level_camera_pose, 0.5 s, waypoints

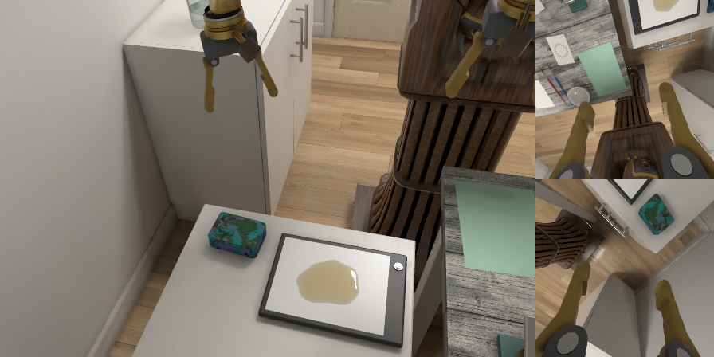R -69 445 643, 10 99 -9, -97 7 -24, 100. L 307 367 520, 0 100 0, -97 0 26, 100. Camera 1407, -3 71 70, 100 5 0
R483611411510599491403507476100 L577592380500600500403500526100

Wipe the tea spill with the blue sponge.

R478622391519597487421507439100
